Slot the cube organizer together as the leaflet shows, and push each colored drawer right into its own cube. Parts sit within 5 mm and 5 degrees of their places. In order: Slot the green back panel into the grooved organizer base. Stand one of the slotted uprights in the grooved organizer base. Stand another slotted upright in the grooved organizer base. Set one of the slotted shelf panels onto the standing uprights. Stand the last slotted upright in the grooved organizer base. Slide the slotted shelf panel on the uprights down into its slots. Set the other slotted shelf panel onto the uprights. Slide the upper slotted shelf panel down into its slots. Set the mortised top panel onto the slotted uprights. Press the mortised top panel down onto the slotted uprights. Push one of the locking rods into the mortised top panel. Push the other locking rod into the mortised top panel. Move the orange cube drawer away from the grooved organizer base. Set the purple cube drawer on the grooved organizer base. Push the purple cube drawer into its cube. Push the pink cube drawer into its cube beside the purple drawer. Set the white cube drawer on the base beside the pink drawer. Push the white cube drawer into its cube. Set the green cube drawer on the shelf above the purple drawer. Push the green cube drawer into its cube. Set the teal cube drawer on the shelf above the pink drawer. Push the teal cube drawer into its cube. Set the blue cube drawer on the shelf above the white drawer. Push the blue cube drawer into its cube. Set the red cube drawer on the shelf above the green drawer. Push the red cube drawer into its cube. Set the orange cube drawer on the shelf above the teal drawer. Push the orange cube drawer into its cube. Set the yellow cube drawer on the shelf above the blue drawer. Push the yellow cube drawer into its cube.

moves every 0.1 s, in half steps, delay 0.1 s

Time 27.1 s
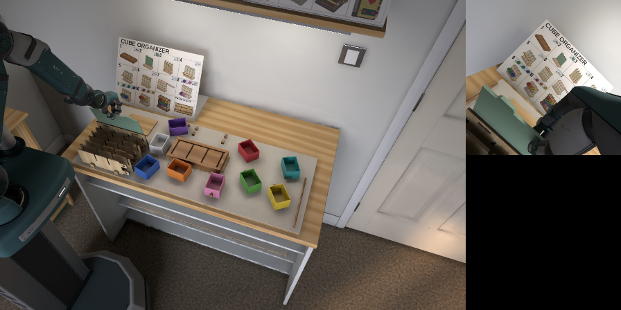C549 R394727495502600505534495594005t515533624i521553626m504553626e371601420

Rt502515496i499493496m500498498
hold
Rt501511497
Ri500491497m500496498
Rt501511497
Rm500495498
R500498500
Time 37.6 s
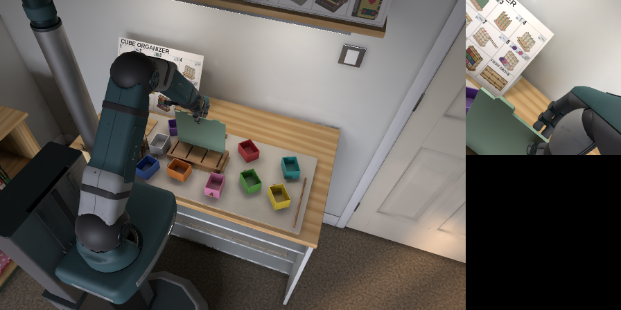C549 R479725490497600504537497593019t515529624i522563625m504563625e454610401

R500486497499502502500i499500500
R499462494498506506500
R503446487496516512500
R506446476493528522500
R510452465488542531500
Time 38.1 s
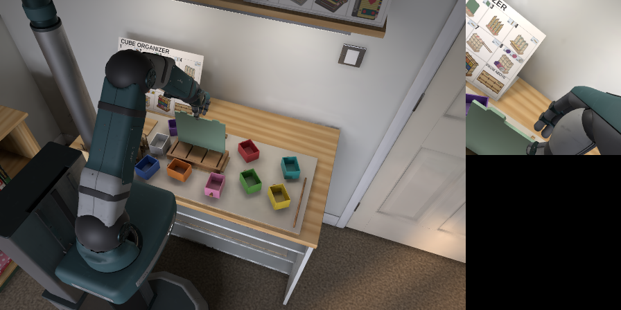C549 R479716487488599502548504588018t515531625i521563625m504563625e453605396

R512458456485554536500
R512462451482562539500
R511464450481564538500
R512462449480566535500
R510462447480568532500
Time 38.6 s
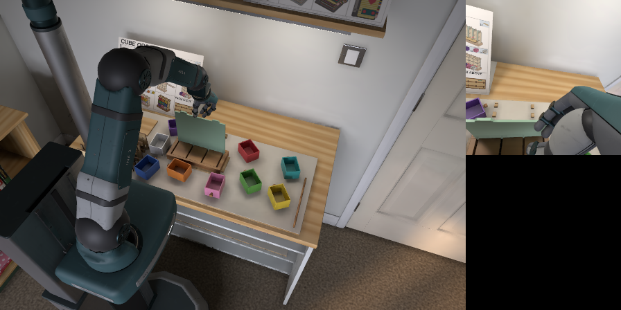C549 R480705475457590504580536549018t515531625i521563625m504563625e453599387

R509462446478568528500
R509462446478568526500
R509466446477568523500
R507474445474568520500
R507492445472570519500
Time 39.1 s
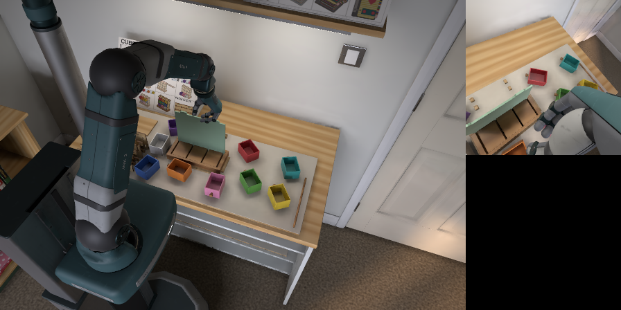C549 R481695461445581520580558487018t515531625i521563625m504563625e453595380

R506520446471570515500
R503550447470570512500
R502572446468570508500
R500582447468568505500
R499588449465568503500
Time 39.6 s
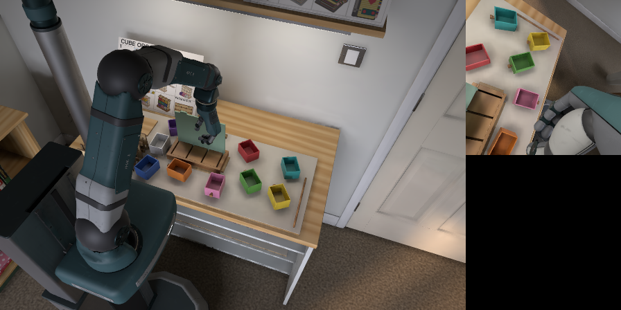C549 R483709447454583532546553429018t515531625i521563625m504563625e457598385

R500586452463568499500
R500584452462566496500
R497586452461564492500
R497586452459562488500
R497584455458560485500
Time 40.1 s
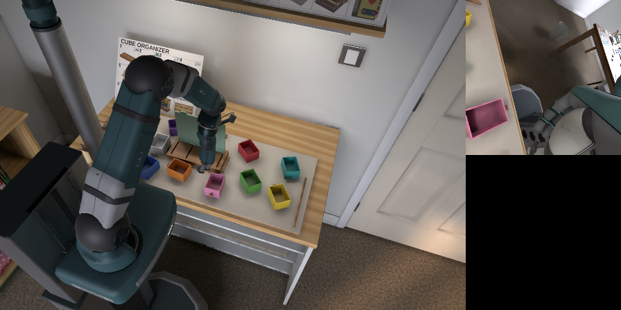C549 R484732434475594522495522403018t515531625i521563625m504563625e465610397

R500584454455560483500
R500566464465544486500
R501534483483522492500
hold
R498498499500500500500
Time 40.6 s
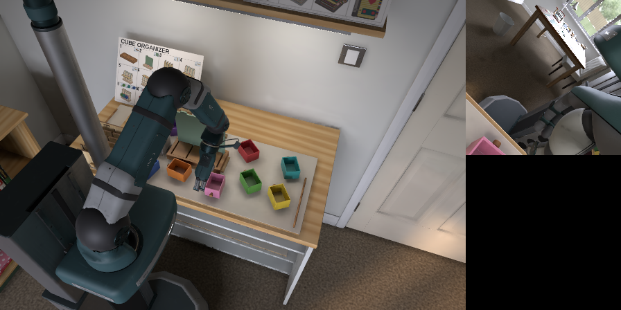C549 R484745426489599505465500406018t515531625i521563625m504563625e470622405

hold
B498500500
B492500500
R498500499 B482500500
B472500500
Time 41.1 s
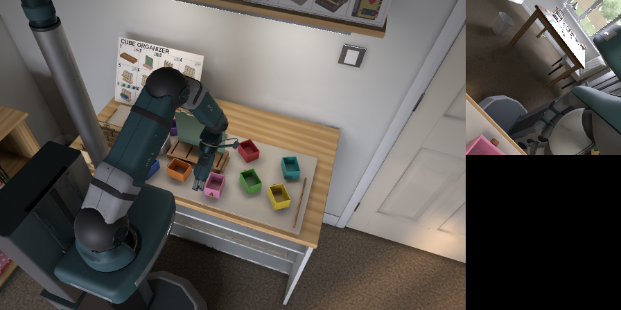C549 R481745427488599505465500406018t515531625i521563625m504563625e467622406

B463500501
B454500501
B447500501
B441500500
B436500501
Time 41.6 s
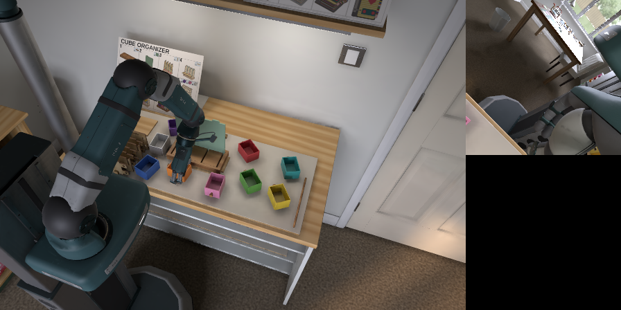C549 R458745436488599505466500406018t515531625i521563625m504563625e443622415

B432500501
B430500501
B429500501
B429500501
B432500501
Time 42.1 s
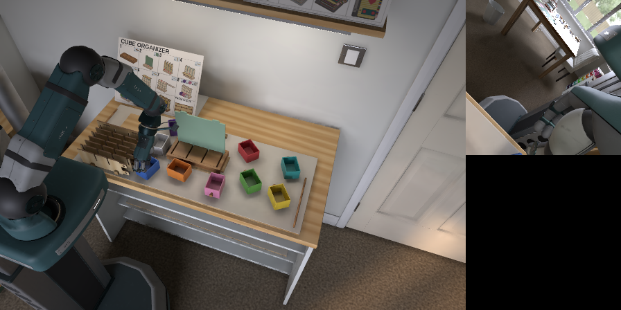C549 R423745449488599505466500406018t515531625i521563625m504563625e409622428

B434500500
B439500500
B445500501
B453500501
B461500501
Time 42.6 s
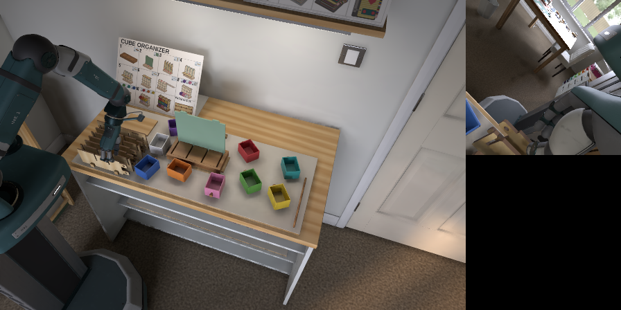C549 R393745459489599505466500406018t515531625i521563625m504563625e379622438

B469500500
B478500500
B489500500
hold
hold
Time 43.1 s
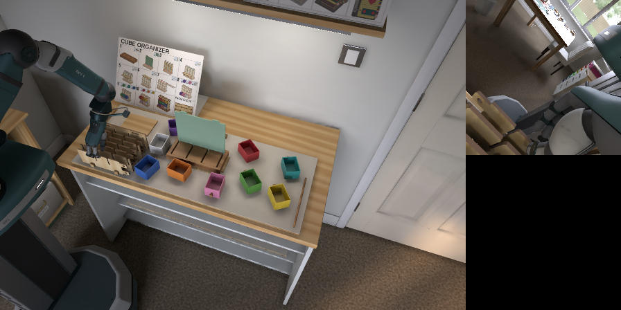C549 R384745462489599505466500406018t515531625i521563625m504563625e370622441

hold
hold
R494500501t500505500i500495500m500495500
R493498502498498499500
R493498502
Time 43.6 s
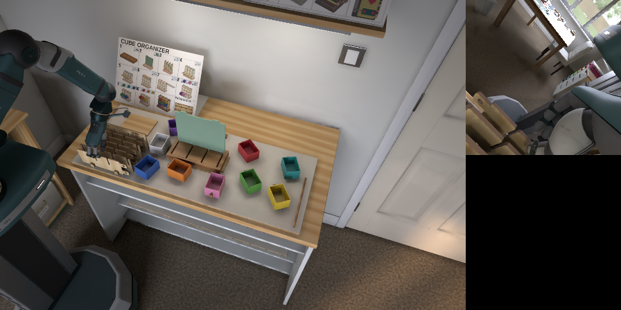C549 R384745462489599504467500406011t515534625i521560625m504560625e370622442

Rt500506498i500497499
R500500500500500500500t500501500i500499500
R501500498
hold
hold
R501514498
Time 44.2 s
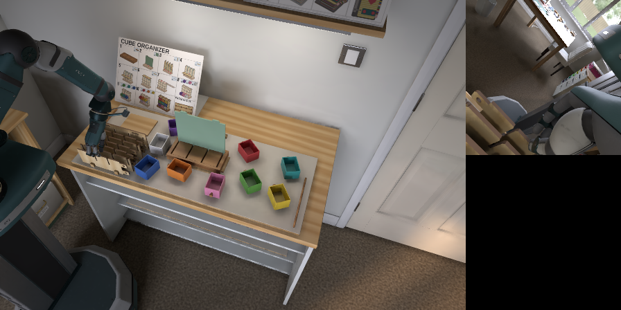C549 R383745463489599504467500406007t515536625i521558625m504558625e369622442

R501526498
R501528498
R500522500
R500518500
R500516500
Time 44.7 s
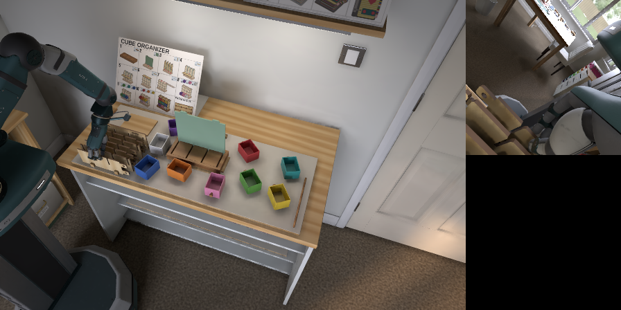C549 R383751462488599504467500406007t515536625i521558625m504558625e371626444

R500512500
hold
hold
hold
hold
Rt500506500i500495500m500496500
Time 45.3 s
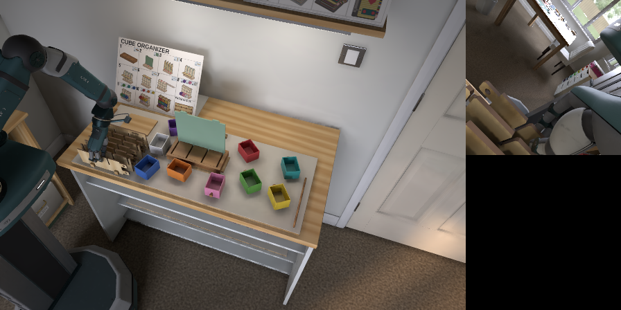C549 R383753463489599504467500406007t515536625i521558625m504558625e371627445

hold
Rt500506500i500495500m500495500
Rt500504499i500498499m499500500
Rt501508497i500495498m500499499
Rt501513495i499493497m500498498
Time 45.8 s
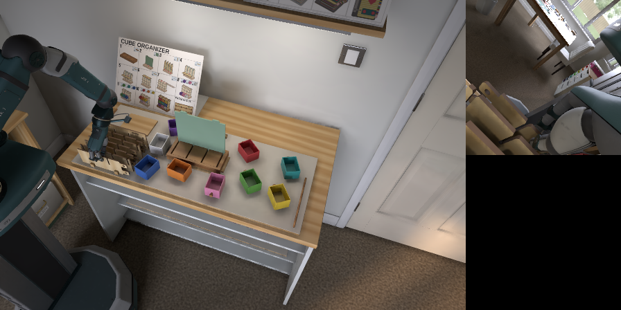C549 R383753463489599504467500406002t515539625i521555626m504556626e371627445

Rt501514495i499491497m500496498
Rm500496498
Ri499491496
hold
hold
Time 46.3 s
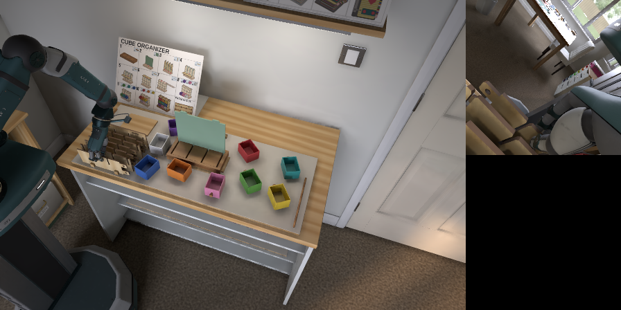C549 R383753463489599504467500406000t515540625i521555625m504556625e371627445

hold
R501490498
R501480498
R501466498
R498454499
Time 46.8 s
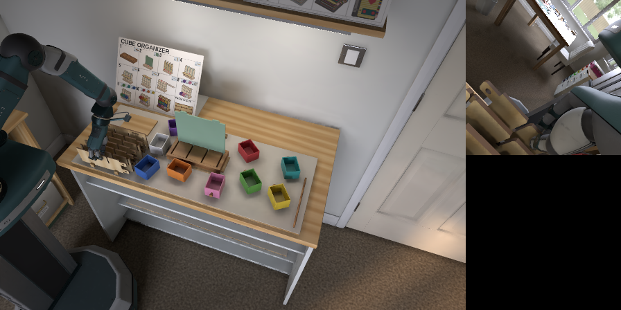C549 R384750462489599504467500406000t515540625i520555625m504556625e371626444

R500434500
R500416500
R500406500
R498412499
R498444499
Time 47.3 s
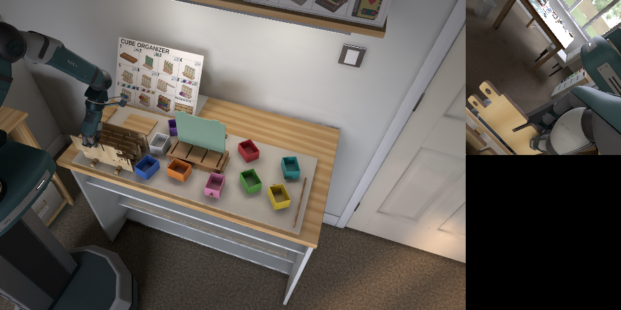C549 R383730463489599505467501406000t515540625i520555625m504556625e367614436

hold
R503498500
hold
B499500500
B490500500
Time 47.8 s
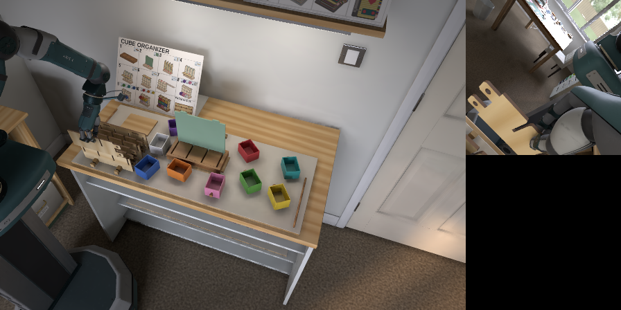C549 R384725462488599504467500406000t515540625i520555625m504556625e365610433

B475500500
B462500500
B457500500
B462500500
B477500500
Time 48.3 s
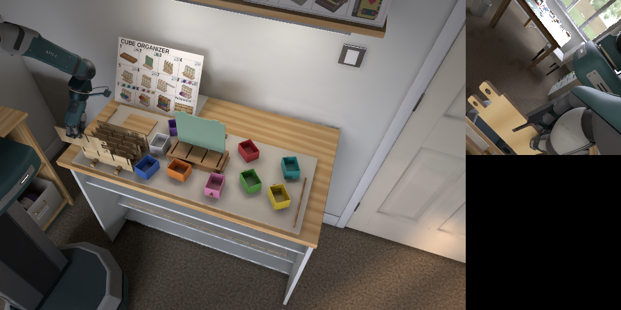C549 R366725468489599504467500406000t515540625i520555625m504556625e349610439

R504500498500502500500
hold
hold
hold
R497500500500500500500
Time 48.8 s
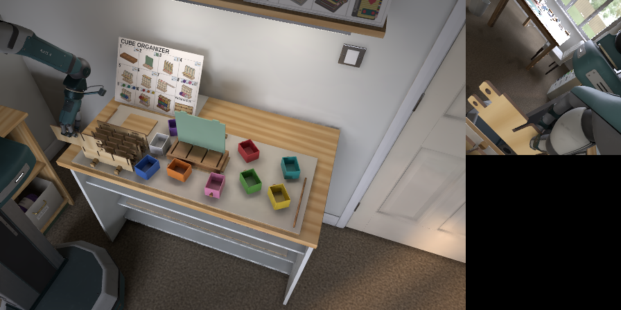C549 R365725469489599504466500406000t515540625i520555625m504556625e347610440

hold
hold
hold
hold
R536476500521500496500
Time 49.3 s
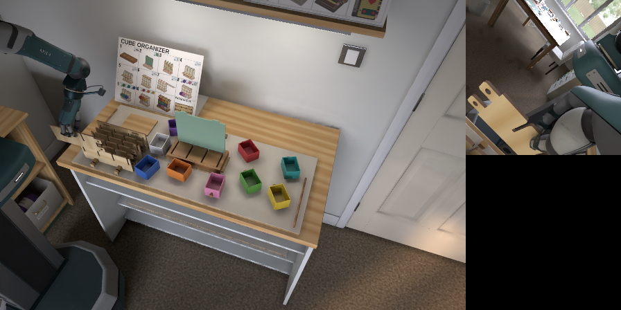C549 R365726469489599504466500406000t515540625i520555625m504556625e347610440

R573456501542496492500
R586456496553490488500
R581472497555486482500
R574488502555480472500
R572498502555476465500
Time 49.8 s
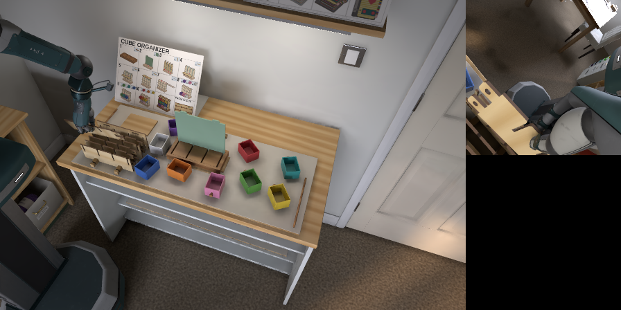C549 R384718470498591541476540411000t515540625i520555625m504556625e347600425

R572502502552472459500
R572504502547470453500
R574504502542470449500
R576504500537472443500
R577504499532474439500
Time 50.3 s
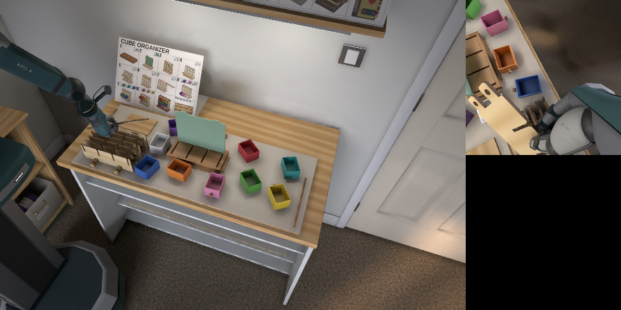C549 R406717473515560579527574438000t515540625i520555625m504556625e348595414

R577506499527474435500
R578506500521476430500
R577508502518480428500
R577510502514484427500
R576514503508488428500
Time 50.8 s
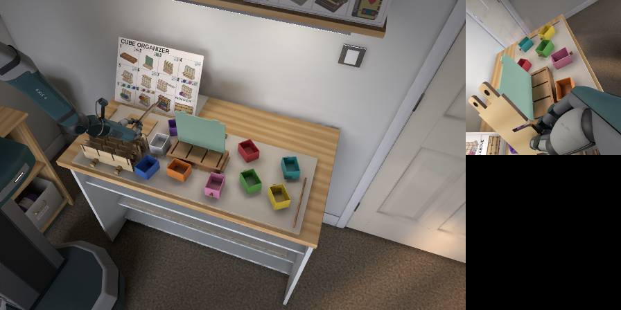C549 R426718474526532591578549461000t515540625i520555625m504556625e364606420

R574532502504492432500
R572552502504496440500
R570574504503500447500
R566582503502502456500
R541558499501502476500
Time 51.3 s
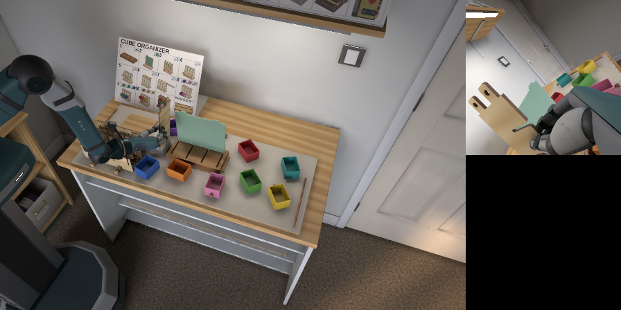C549 R445731476535516592593504464000t515540625i520555625m504556625e385638428

R514524495502502491500
hold
hold
hold
hold
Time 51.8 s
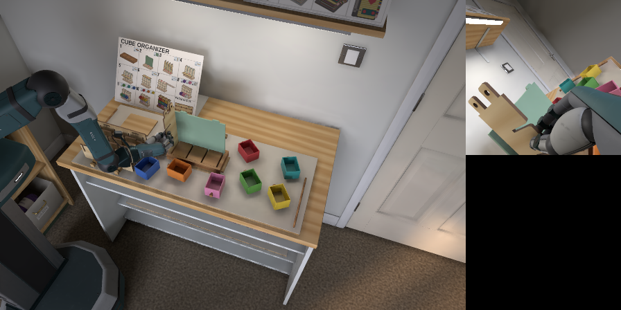C549 R447734476536514592593501464000t515540625i520555625m504556625e386643428

B503500500
B511500500
B518500500
R504502498500500500500 B515500500
hold
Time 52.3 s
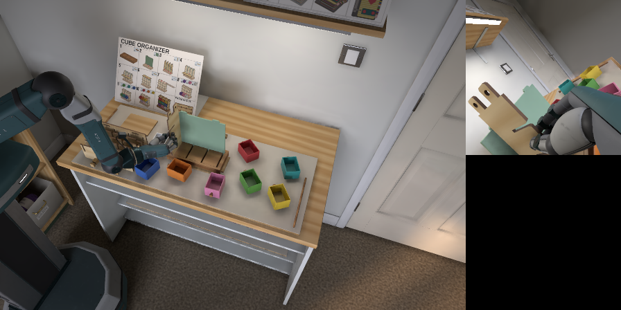C549 R453734473536514592593501464000t515540625i520555625m504556625e392643427

hold
hold
hold
hold
R499498502
